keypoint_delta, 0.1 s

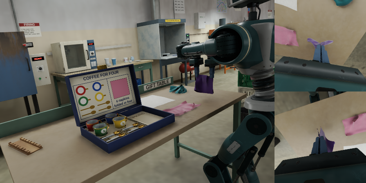R 492 279 1365, -2 100 2, -78 0 -62, 2. L 416 278 1454, 2 100 -3, 78 0 63, 2. Base. Camera 449, -2 24 97, 100 10 0

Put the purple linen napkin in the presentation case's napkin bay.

R500500500504501503497501497 L500500500504500503497500497 B500502500
